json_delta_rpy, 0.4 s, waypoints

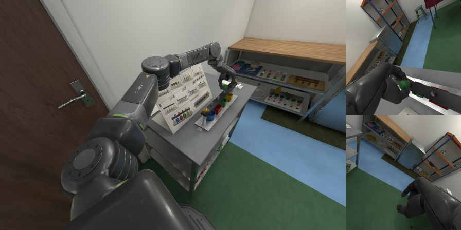R 474 -370 323, 0 0 -100, 100 0 0, 12, tips 14 28 125, 15 66 126, 6 43 74, -10 41 66, -22 39 60. L 682 339 147, 3 0 -100, -79 61 -2, 19, tips 14 -31 124, 24 -65 125, 6 -66 124, -10 -43 55, -22 -42 51. Base. Head 50 41. Camera 97 64 520, 42 58 -70, 76 -64 -8

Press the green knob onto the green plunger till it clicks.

{"right": {"position": {"x": -1.1, "y": -0.5, "z": 0.2}, "thumb": {"thumb_x": 0.1, "thumb_y": -0.1, "thumb_z": 0.0}, "index": {"index_x": -0.2, "index_y": -0.2, "index_z": -0.1}, "middle": {"middle_x": -0.1, "middle_y": 0.0, "middle_z": -0.2}, "little": {"little_x": 0.5, "little_y": -0.2, "little_z": -0.7}}, "left": {"position": {"x": -1.2, "y": -0.1, "z": -11.2}, "rotation": {"roll": 0.1, "pitch": 0.0, "yaw": 0.0}, "grip": 0.04, "thumb": {"thumb_x": 3.9, "thumb_y": -27.8, "thumb_z": -11.5}, "index": {"index_x": -2.1, "index_y": 13.3, "index_z": -4.7}, "middle": {"middle_x": 0.3, "middle_y": 13.3, "middle_z": -5.3}, "ring": {"ring_x": -0.1, "ring_y": -0.2, "ring_z": -0.4}, "little": {"little_x": 0.7, "little_y": 0.8, "little_z": 0.9}}, "head": {"pan": -0.1, "tilt": 0.0}}
